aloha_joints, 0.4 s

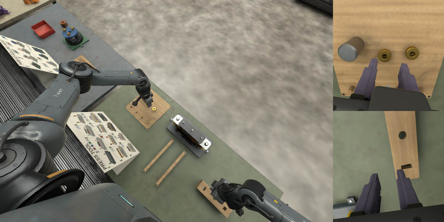R joints 68 52 -123 120 -49 -35 69, 250 -249 131, 0 0 -100, -99 17 0, 29. L joints 59 44 -101 69 -52 -9 95, 463 364 71, 0 0 -100, -32 -95 0, 38. Torso joints 612. Base. Camera 206 31 939, 30 20 -93, 56 -83 0
[1.034, 0.774, -1.765, 1.204, -0.900, -0.154, 1.655, 0.40, 1.187, 0.909, -2.143, 2.094, -0.860, -0.616, 1.196, 0.31, 0.612, 0.000, 0.000, 0.000]

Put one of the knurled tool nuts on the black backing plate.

[1.028, 0.784, -1.755, 1.183, -0.900, -0.143, 1.667, 0.40, 1.187, 0.909, -2.143, 2.095, -0.861, -0.616, 1.197, 0.31, 0.612, 0.000, 0.000, 0.000]
